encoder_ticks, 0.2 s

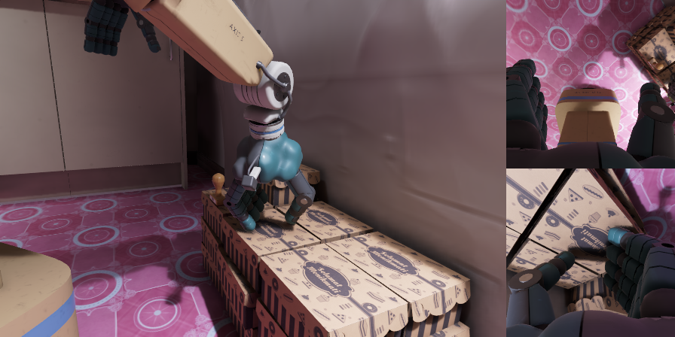R joints 7 34 62 46 -44 -110, 456 -525 281, 36 2 -93, -1 100 1, 50, tips 0 -40 180, 43 36 183, 14 36 183, -14 36 183, -43 36 183. L joints 63 -12 66 -2 -116 115, 624 -25 642, 0 0 -100, 0 -100 0, 156, tips 0 97 180, 43 -93 183, 14 -93 183, -14 -93 183, -43 -93 183. Torso joints 252. Camera -108 -687 513, 91 34 -24, 35 -94 2
2126,2434,2757,2577,1544,798,50,0,-40,180,43,36,183,14,36,183,-14,36,183,-43,36,183,2765,1911,2802,2029,729,3359,156,0,97,180,43,-93,183,14,-93,183,-14,-93,183,-43,-93,183,252

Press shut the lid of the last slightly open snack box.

2101,2443,2812,2554,1534,837,52,0,-40,180,43,38,183,14,37,183,-14,37,183,-43,37,183,2764,1911,2805,2029,726,3359,156,0,97,180,43,-93,183,14,-93,183,-14,-93,183,-43,-93,183,251
